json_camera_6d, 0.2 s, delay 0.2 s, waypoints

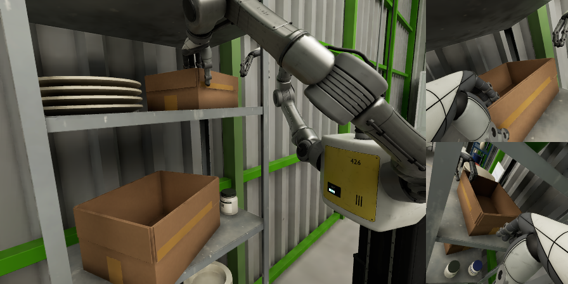R 204 -314 985, -2 100 7, -97 0 -26, 104, tips 9 -10 133, 25 112 135, 7 113 135, -11 113 131. L -29 -202 677, 16 78 61, 49 47 -73, 38, tips 14 -23 134, 25 -78 135, 7 -78 135, -11 -78 131. Camera 479, -4 -99 -16
{"right": {"position": [0.204, -0.314, 0.985], "rotation": [0.261, 0.077, -0.962, -0.965, 0.001, -0.262], "gripper": 0.104, "thumb": [0.009, -0.010, 0.133], "index": [0.025, 0.112, 0.135], "middle": [0.007, 0.113, 0.135], "ring": [-0.011, 0.113, 0.131]}, "left": {"position": [-0.029, -0.202, 0.677], "rotation": [0.855, -0.418, 0.308, 0.493, 0.472, -0.731], "gripper": 0.038, "thumb": [0.014, -0.023, 0.134], "index": [0.025, -0.078, 0.135], "middle": [0.007, -0.078, 0.135], "ring": [-0.011, -0.078, 0.131]}}

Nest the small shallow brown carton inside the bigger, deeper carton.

{"right": {"position": [0.204, -0.314, 0.984], "rotation": [0.258, 0.076, -0.963, -0.966, 0.004, -0.259], "gripper": 0.104, "thumb": [0.009, -0.010, 0.133], "index": [0.025, 0.112, 0.135], "middle": [0.007, 0.113, 0.135], "ring": [-0.011, 0.113, 0.131]}, "left": {"position": [-0.010, -0.210, 0.707], "rotation": [0.770, -0.461, 0.441, 0.633, 0.467, -0.618], "gripper": 0.038, "thumb": [0.014, -0.024, 0.134], "index": [0.025, -0.078, 0.135], "middle": [0.007, -0.078, 0.135], "ring": [-0.011, -0.078, 0.131]}}
